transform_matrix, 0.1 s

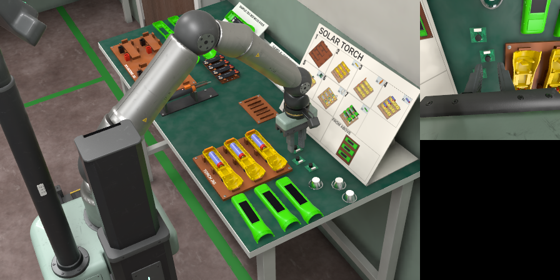R 47 -544 58, -1 1 -100, -6 100 1, 26. Camera -1019 140 1206, 70 -28 -66, -44 -90 -9
matrix: -0.998 -0.064 -0.014 0.047 -0.064 0.998 0.009 -0.544 0.014 0.010 -1.000 0.058; gripper: 0.026

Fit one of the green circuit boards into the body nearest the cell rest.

matrix: -0.996 -0.090 -0.001 0.045 -0.090 0.996 -0.005 -0.548 0.001 -0.005 -1.000 0.051
